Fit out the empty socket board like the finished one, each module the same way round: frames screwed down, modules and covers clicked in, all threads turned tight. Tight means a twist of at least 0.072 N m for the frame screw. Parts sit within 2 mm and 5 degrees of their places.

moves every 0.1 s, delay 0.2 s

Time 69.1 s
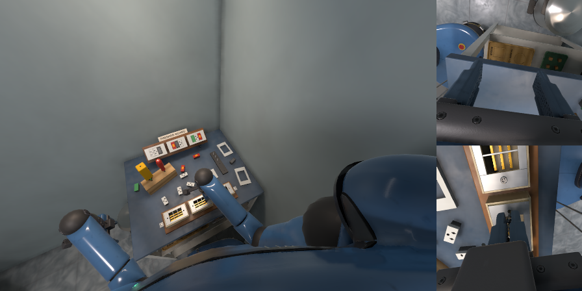C551 R484693318500600500548500412008e540653264 L381691277500600500456500590072e441654229

hold
R500502500
R500504500
R500505500
R500505500
R500505500
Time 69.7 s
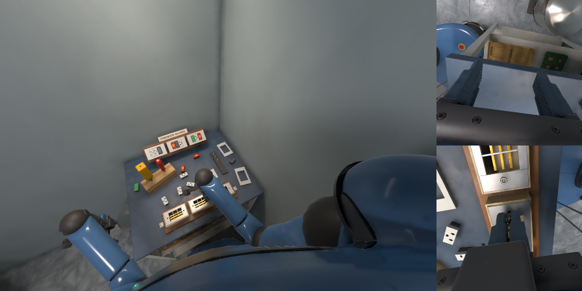C551 R484694318500600500548500412008e541653264 L381691277500600500456500590072e441654229

R500504500
R500504500
R500504500
hold
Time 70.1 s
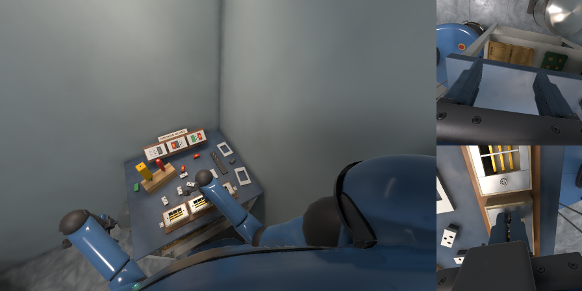C551 R484696318500600500548500412008e541653263 L381691277500600500456500590072e441654229

hold
hold
R500501500
R500503500500500500512
hold
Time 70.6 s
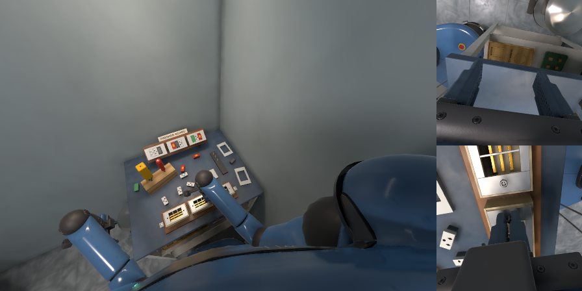C551 R484697318500600500548500412008e541653263 L381691277500600500456500590072e441654229

hold
hold
hold
hold
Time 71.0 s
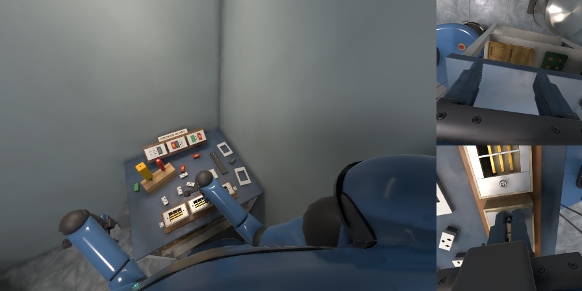C551 R484698318500600500548500412020e541653263 L381691277500600500456500590072e441654229

R500498500
R501492504
R503486511
R505488525500500500503
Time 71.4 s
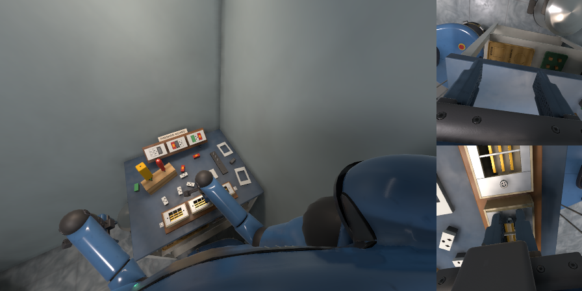C551 R484697318500600500548500412020e541653264 L381691277500600500456500590072e441654229

R507494538
R509500545
R509504548
R510506548
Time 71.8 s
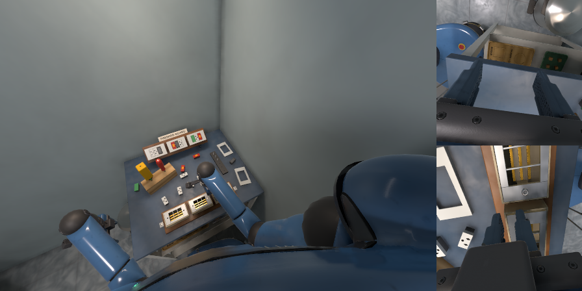C551 R487693331500600500548500412020e536652272 L381691277500600500456500590072e441654229

R510506548
R509505548
R509505548
R509506548
